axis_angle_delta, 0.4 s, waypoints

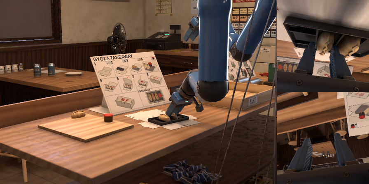R 652 -360 1140, 64 0 -77, 0 100 0, 44. L 441 3 834, 64 -6 -77, 10 99 0, 30. Base. Camera -658 1217 1241, 72 -67 -19, -68 -73 -1

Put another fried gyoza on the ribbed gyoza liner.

left position: -0.4 0.1 2.5; rotation: 0.17 0.18 -0.97 2.1; gripper: 3.0
base: 0.0 0.0 0.0
